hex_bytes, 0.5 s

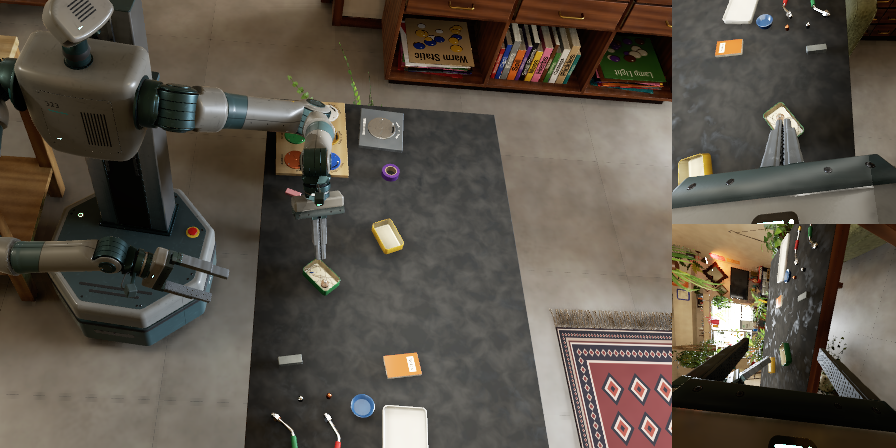R -134 1595 891, 94 34 -7, -34 94 3, 128. L 130 1635 1026, 12 85 -51, -97 0 -23, 2. Camera 1734, 9 82 56, 99 -11 0

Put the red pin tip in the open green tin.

8008008008008008000007C98029997FD7C97FFF8E
